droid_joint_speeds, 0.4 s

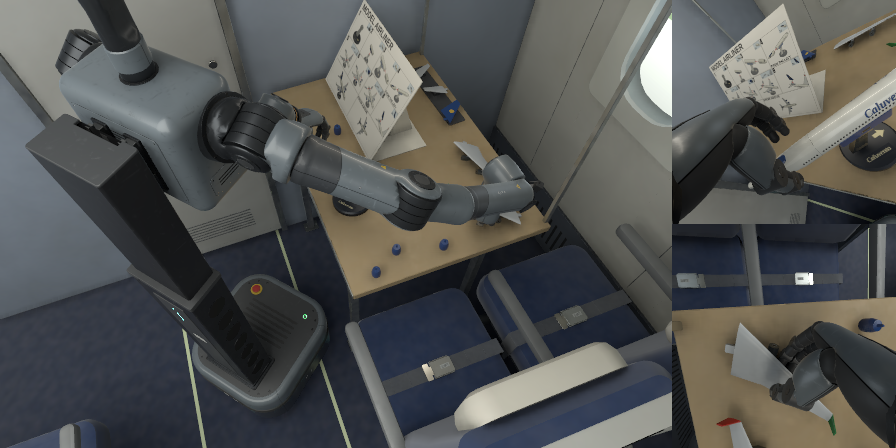R joints 17 71 -42 49 -79 55 -39, 494 -592 882, 70 13 -70, -71 -4 -71, 23, tips 17 27 124, 25 67 124, 6 66 124, -13 40 67. L joints 41 10 -83 117 3 -111 92, 342 -127 1041, 0 4 -100, -100 6 0, 56, tips 17 -10 124, 27 -82 124, 6 -83 124, -13 -40 67. Torso joints 814. Base. Camera -320 -660 1939, 44 33 -84, 52 -85 -6

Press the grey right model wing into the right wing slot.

[0.05, -0.04, -0.01, -0.05, -0.02, 0.01, 0.00, 0.76, 0.000, 0.000, 0.000, 0.000, 0.000, 0.000, 0.000, 0.000, 0.000, 0.000, 0.000, 0.000, 0.00, 0.00, 0.00, 0.00, 0.00, 0.00, 0.00, 0.42, 0.000, 0.000, 0.000, 0.000, 0.000, 0.000, 0.000, 0.000, 0.000, 0.000, 0.000, 0.000, 0.000, 0.000, 0.000, 0.000]
